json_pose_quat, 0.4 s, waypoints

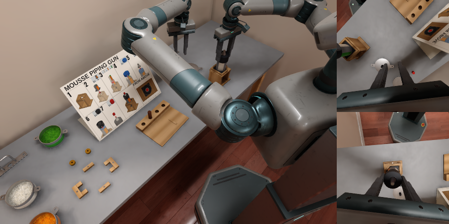R 573 7 176, 0 0 -100, -26 97 0, 58. L 672 206 178, -1 1 -100, 8 100 0, 38. Base. Camera -221 516 888, 59 -15 -79, -29 -96 -3
{"right": {"position": [0.573, 0.007, 0.176], "rotation": [0.001, 0.129, -0.992, 0.001], "gripper": 0.058}, "left": {"position": [0.672, 0.206, 0.178], "rotation": [0.005, -0.042, -0.999, -0.003], "gripper": 0.038}, "base": [0.000, 0.000, 0.000]}

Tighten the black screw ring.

{"right": {"position": [0.573, 0.006, 0.173], "rotation": [0.001, -0.117, -0.993, 0.002], "gripper": 0.052}}
